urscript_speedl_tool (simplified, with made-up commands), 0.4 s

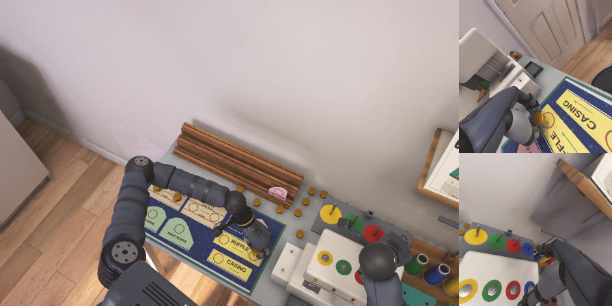R 360 977 326, 0 100 0, 80 0 61, 96, tips 15 -12 123, 21 106 124, 4 106 125, -13 107 122, -28 104 102. L 67 1283 450, 3 100 -3, -72 4 69, 21, tips 15 -28 124, 24 -64 125, 7 -63 125, -10 -42 56, -22 -42 51. Camera 2085, -2 83 55, 100 2 0

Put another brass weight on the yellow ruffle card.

right: speedl(in_tool([0.000, 0.000, 0.000, 0.00, 0.00, 0.00]), a=5)
right: rq_move(0)
right: set_thumb([0.000, 0.000, 0.000])
right: set_index([0.000, 0.000, 0.000])
right: set_middle([0.000, 0.000, 0.000])
right: set_ring([0.000, 0.000, 0.000])
right: set_little([0.000, 0.000, 0.000])
left: speedl(in_tool([0.007, 0.003, 0.041, 0.00, -0.01, 0.02]), a=5)
left: rq_move(201)
left: set_thumb([-0.003, 0.035, 0.009])
left: set_index([0.003, -0.019, 0.004])
left: set_middle([0.001, -0.016, 0.006])
left: set_ring([0.000, 0.003, 0.000])
left: set_little([0.000, 0.000, 0.000])
